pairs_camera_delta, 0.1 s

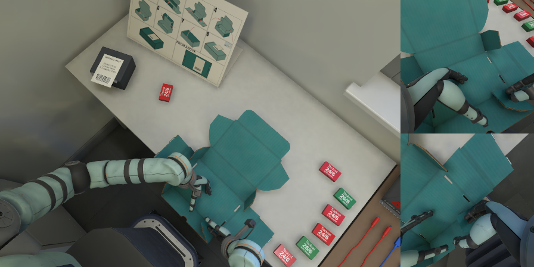R 30 279 949, -67 -47 57, 24 59 77, 44, tips 13 11 104, 17 68 105, 4 67 105. L 1 215 993, 2 88 48, -57 41 -72, 81, tips 12 10 103, 18 -87 105, 4 -89 105. Base. Camera 1058, 1 -29 -96

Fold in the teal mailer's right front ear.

R: position x=+9 y=+2 z=-3 rotation rx=+0.7 ry=-0.1 rz=+0.8 grip=+1 thumb thumb_x=+0 thumb_y=+0 thumb_z=+0 index index_x=+1 index_y=+0 index_z=+0 middle middle_x=+0 middle_y=+1 middle_z=+0 | L: position x=-1 y=+1 z=+7 rotation rx=-0.9 ry=-0.9 rz=+0.2 thumb thumb_x=+0 thumb_y=+0 thumb_z=+0 index index_x=+0 index_y=-1 index_z=-1 middle middle_x=-5 middle_y=-25 middle_z=-9 | base forward=+0 left=+0 turn_left=+0.0
